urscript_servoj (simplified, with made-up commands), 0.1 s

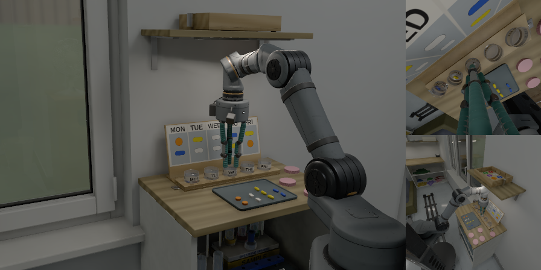R joints 68 -23 31 71 -28 93 -34, 414 -436 860, 0 0 -100, -62 -78 0, 23. Torso joints 565. Base. Camera 183 742 1253, 26 -93 -25, -96 -27 2
servoj([1.1791, -0.3990, 0.5420, 1.2413, -0.4834, 1.6208, -0.5928])
rq_move(208)
set_torso([0.565])
set_base([0.000, 0.000, 0.0000])

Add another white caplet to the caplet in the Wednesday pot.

servoj([1.2018, -0.4373, 0.4774, 1.3485, -0.4610, 1.5665, -0.5901])
set_base([0.000, 0.000, 0.0001])
